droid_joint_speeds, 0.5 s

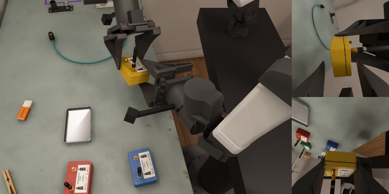R joints 17 23 93 59 45 -100, 413 -97 127, -15 70 -70, -89 -40 -21, 54. L joints 48 30 144 -75 73 -104, 378 -65 125, 42 -90 -15, -12 -22 97, 63. Camera 381 296 559, -2 -56 -83, -100 2 1

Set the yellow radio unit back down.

[0.10, 0.13, -0.19, 0.00, 0.08, 0.18, 0.41, -0.21, -0.49, 0.62, -0.11, -0.17, -0.04, 0.15]
